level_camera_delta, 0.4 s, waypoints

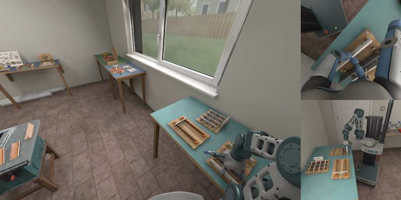R 417 676 266, 0 100 0, 84 0 55, 0, tips 0 -9 157, 122 0 140, 0 9 157, -122 0 140. Base. Camera 713, 0 57 82, 100 0 0

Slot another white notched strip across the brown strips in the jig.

R499485502500499500500t500519488i488500509m500472480r511500509 B500500500
